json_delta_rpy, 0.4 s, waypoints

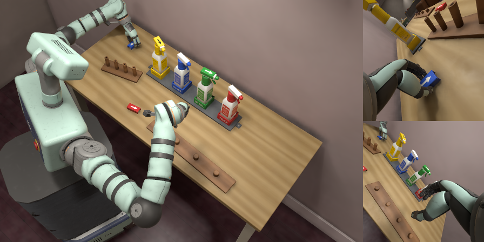R 429 -257 307, 0 0 -100, 87 50 0, 40, tips 12 13 105, 20 65 106, 6 66 105. L 543 417 17, 0 0 -100, -30 95 0, 23, tips 13 -22 104, 20 -58 105, 5 -58 104. Base. Camera 97 -831 1385, 27 45 -85, 86 -50 0

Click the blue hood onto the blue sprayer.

{"right": {"position": {"x": 0.0, "y": 0.2, "z": 0.1}, "thumb": {"thumb_x": 0.1, "thumb_y": -0.2, "thumb_z": 0.0}, "index": {"index_x": 0.0, "index_y": 0.1, "index_z": 0.0}, "middle": {"middle_x": 0.0, "middle_y": 0.1, "middle_z": 0.0}}, "left": {"position": {"x": 5.0, "y": -21.0, "z": 50.1}, "rotation": {"roll": 0.0, "pitch": 0.1, "yaw": 7.7}, "grip": 0.10, "thumb": {"thumb_x": 0.9, "thumb_y": -8.9, "thumb_z": -2.3}, "index": {"index_x": -0.9, "index_y": 5.9, "index_z": -0.9}, "middle": {"middle_x": -0.4, "middle_y": 4.4, "middle_z": -1.5}}}
